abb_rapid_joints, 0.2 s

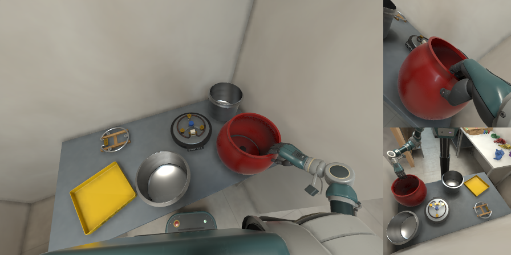R joints -28 28 40 101 93 -68 -72, 348 -392 199, 31 21 -93, 77 52 37, 10, tips 16 33 123, 23 61 124, 4 53 125, -12 60 121, -26 74 109. Torso joints 858. Base. Head -4 56. Camera 123 -11 817, 56 -4 -83, -7 -100 0
MoveAbsJ [-27.9,28.0,39.6,101.1,92.5,-67.8,-72.0], vmax, fine, tool0;
g_MoveTo 9.7;
Set_thumb [16.3,32.6,122.8];
Set_index [22.6,61.3,123.7];
Set_middle [4.3,53.2,124.6];
Set_ring [-11.5,59.5,121.1];
Set_little [-25.5,74.3,109.1];
Set_torso [857.6];
Set_base [0.0,0.0,0.0];
Set_head [-4.0,55.9];

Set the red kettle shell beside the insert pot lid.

MoveAbsJ [-27.6,27.4,40.0,101.4,91.6,-68.4,-71.9], vmax, fine, tool0;
g_MoveTo 0.0;
Set_thumb [16.3,54.6,114.8];
Set_index [20.6,50.3,120.7];
Set_middle [4.3,49.2,123.6];
Set_ring [-11.5,55.5,120.1];
Set_little [-25.1,72.8,109.2];
